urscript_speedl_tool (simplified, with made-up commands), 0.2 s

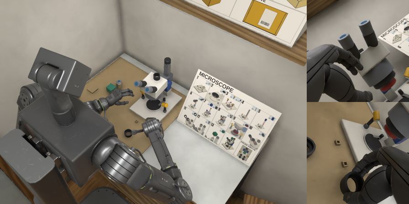R -25 1224 795, 0 100 0, 0 0 100, 34, tips 13 15 104, 20 61 105, 5 62 105, -8 34 48, -18 34 43. L -122 1122 918, 71 57 41, -50 82 -28, 38, tips 12 -14 105, 20 -65 105, 5 -65 105, -8 -34 55, -18 -32 50. Base. Camera 1278, 0 78 62, 100 0 0

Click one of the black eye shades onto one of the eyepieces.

right: speedl(in_tool([0.021, 0.032, -0.123, -0.34, -0.19, -0.15]), a=5)
right: rq_move(195)
right: set_thumb([0.000, 0.000, 0.000])
right: set_index([0.000, 0.000, 0.000])
right: set_middle([0.000, 0.000, 0.000])
right: set_ring([0.000, 0.000, 0.000])
right: set_little([0.000, 0.000, 0.000])
left: speedl(in_tool([0.000, 0.000, 0.000, 0.00, 0.00, 0.00]), a=5)
left: rq_move(133)
left: set_thumb([0.000, 0.000, 0.000])
left: set_index([0.000, 0.000, 0.000])
left: set_middle([0.000, 0.000, 0.000])
left: set_ring([0.000, 0.000, 0.000])
left: set_little([0.000, 0.000, 0.000])
set_base([0.000, 0.000, 0.00])
